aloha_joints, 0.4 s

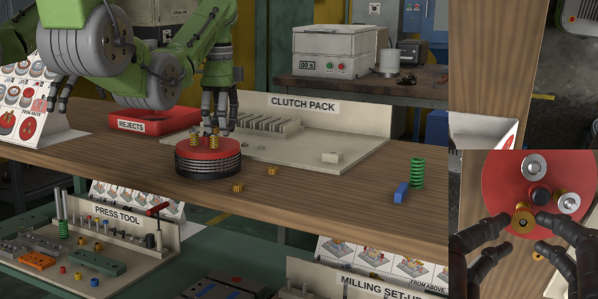R joints -9 10 40 66 111 158 103, 547 -121 1007, 0 0 -100, 96 29 0, 24, tips 18 -20 147, 18 20 147, -18 20 147, -18 -20 146. L joints 3 -24 84 56 66 -154 67, 468 219 1037, 0 -1 -100, -100 -9 0, 126, tips 18 91 135, 18 -91 136, -18 -90 136, -18 91 136. Torso joints 813. Base. Camera -449 -799 1302, 80 54 -28, 55 -83 -2
[0.058, -0.419, 1.460, 0.970, 1.145, -2.690, 1.175, 1.00, 0.018, 0.091, 0.135, 0.018, -0.091, 0.136, -0.018, -0.090, 0.136, -0.018, 0.091, 0.136, -0.164, 0.173, 0.706, 1.157, 1.930, 2.766, 1.803, 0.19, 0.018, -0.020, 0.147, 0.018, 0.020, 0.147, -0.018, 0.020, 0.147, -0.018, -0.020, 0.146, 0.813, 0.000, 0.000, 0.000]

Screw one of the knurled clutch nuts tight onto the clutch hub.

[0.058, -0.419, 1.459, 0.970, 1.145, -2.690, 1.175, 1.00, 0.018, 0.091, 0.135, 0.018, -0.091, 0.135, -0.018, -0.090, 0.136, -0.018, 0.090, 0.135, -0.160, 0.173, 0.707, 1.156, 1.930, 2.766, 1.799, 0.18, 0.018, -0.018, 0.147, 0.018, 0.017, 0.147, -0.018, 0.017, 0.146, -0.018, -0.018, 0.146, 0.813, 0.000, 0.000, 0.000]
